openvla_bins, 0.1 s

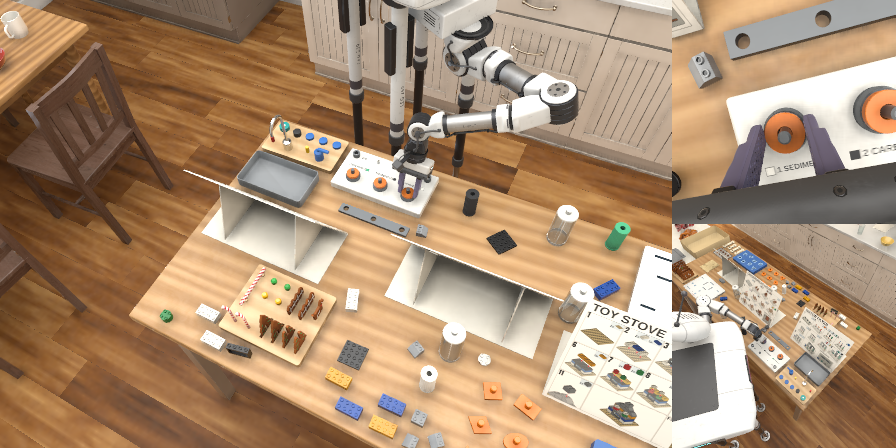R 221 -102 1683, -7 76 65, -87 -36 33, 39. Base. Camera 2249, -8 -56 -82

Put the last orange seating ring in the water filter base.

128 128 128 128 128 128 127 128 128 128
